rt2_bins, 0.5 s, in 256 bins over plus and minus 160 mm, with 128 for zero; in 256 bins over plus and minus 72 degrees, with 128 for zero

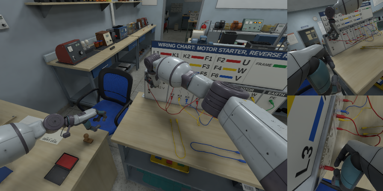R 986 -40 999, 58 47 -67, -29 -65 -70, 0, tips 21 43 133, 27 70 136, 9 56 79. L 650 257 917, 19 -45 -87, -74 52 -43, 13, tips 24 -35 133, 26 -82 136, 9 -55 93. Base. Head 0 38. Camera 163 1 1520, 79 0 -62, 0 -100 0

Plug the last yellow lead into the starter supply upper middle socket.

0 23 147 137 119 132 131 224 131 122 128 126 137 127 128 127 137 128 128 128 128 128 128 227 128 128 128 128 128 128 128 128 128 128 128 128 128 128
